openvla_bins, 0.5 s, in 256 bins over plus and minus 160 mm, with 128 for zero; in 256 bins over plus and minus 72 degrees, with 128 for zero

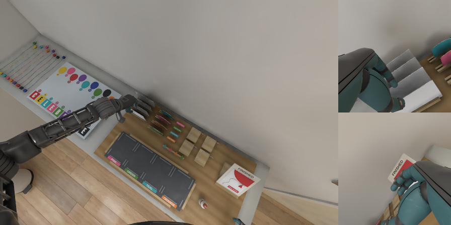R 247 463 544, -52 -79 32, 84 -40 37, 58, tips 15 10 124, 24 83 126, 6 83 125, -10 40 66. L -204 -23 784, -1 36 93, -54 78 -30, 13, tips 15 -27 125, 15 -66 125, 6 -44 74, -10 -40 66. Base. Head 3 69. Camera 872, 0 -36 -93

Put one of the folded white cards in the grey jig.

129 153 156 132 138 99 153 128 128 128 128 128 128 128 128 128 128 128 128 128 128 128 128 128 128 34 128 128 128 128 128 128 128 128 128 128 128 128 128 128 128 128 128
